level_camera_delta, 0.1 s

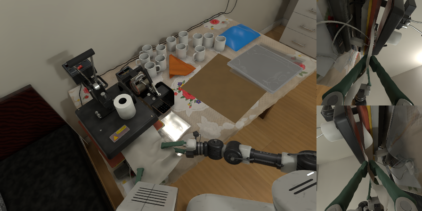R -65 880 389, -98 12 15, 10 99 -10, 1. L -175 877 269, 0 9 100, -11 -99 9, 2. Camera 1779, -9 80 59, 99 11 0

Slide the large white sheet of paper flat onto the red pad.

R500500500500500500499 L500500500500500500504
